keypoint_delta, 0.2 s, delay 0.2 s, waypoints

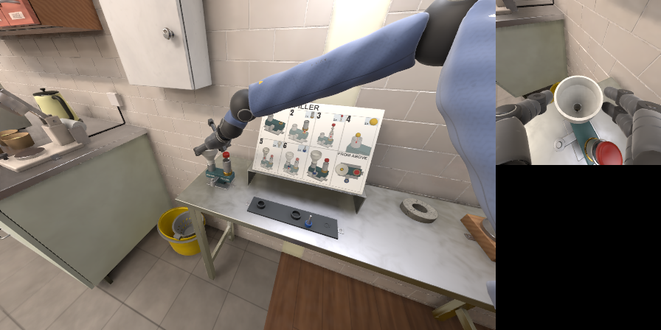R -178 382 682, -47 65 60, 78 0 62, 89, tips 0 -57 176, 15 55 178, -15 55 178. Camera 564, 0 57 82, 100 0 0

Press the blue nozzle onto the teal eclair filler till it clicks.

R507490492495498498502498504t500498500i500502500m500502500
